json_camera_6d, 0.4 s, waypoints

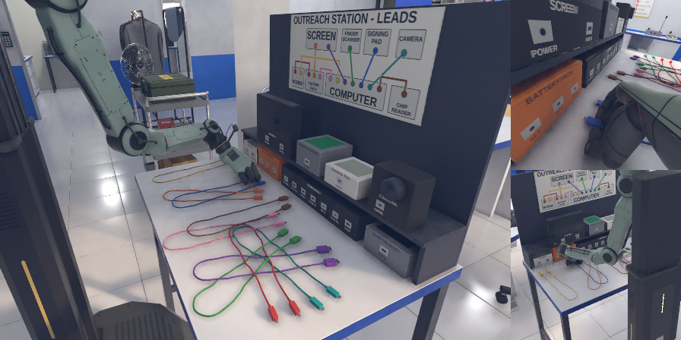R -9 39 1282, 39 70 60, 55 35 -76, 8, tips 23 37 128, 24 77 130, 8 52 89, -13 48 80. Camera 566, -1 -91 -42
{"arm": {"position": [-0.009, 0.039, 1.282], "rotation": [0.741, -0.623, 0.251, 0.548, 0.345, -0.762], "gripper": 0.008, "thumb": [0.023, 0.037, 0.128], "index": [0.024, 0.077, 0.130], "middle": [0.008, 0.052, 0.089], "ring": [-0.013, 0.048, 0.080]}}

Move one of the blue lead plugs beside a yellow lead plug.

{"arm": {"position": [-0.009, 0.041, 1.283], "rotation": [0.742, -0.618, 0.261, 0.552, 0.342, -0.761], "gripper": 0.002, "thumb": [0.022, 0.041, 0.129], "index": [0.024, 0.071, 0.130], "middle": [0.008, 0.053, 0.089], "ring": [-0.013, 0.048, 0.079]}}
